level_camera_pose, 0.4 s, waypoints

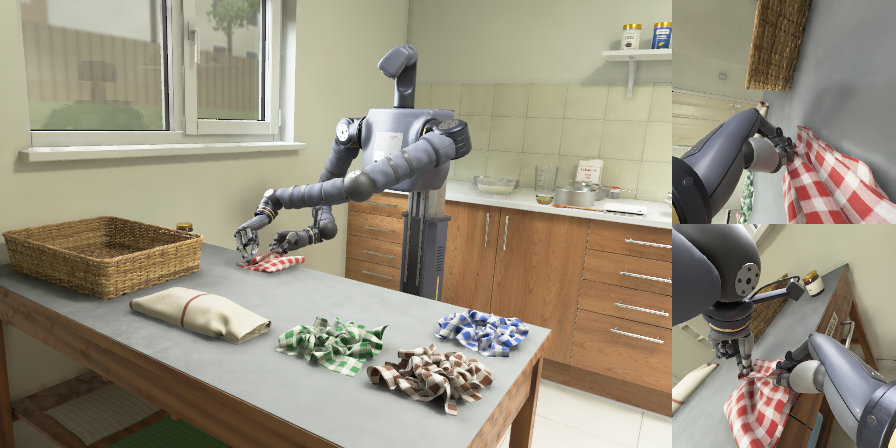R -179 432 1605, -33 30 -89, -94 -1 35, 0, tips 16 37 127, 24 48 125, 6 48 125, -10 43 56, -22 42 51. L -245 429 1495, 21 83 -52, 83 13 54, 0, tips 15 -38 125, 25 -49 125, 7 -52 127, -10 -43 56, -22 -42 51. Base. Camera 463, 1 21 98, 100 -4 0
R455608651467530411406499535000t500500500i500500500m500500500r500500500l500500500 L439607624521583448583513554000t500500500i500500500m500500500r500500500l500500500 B500500500

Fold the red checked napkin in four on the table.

R455608652467531411406499535000t505548475i492482490m498481488r499500500l501499500 L438608624520583447583514553000t506457477i492519491m497522486
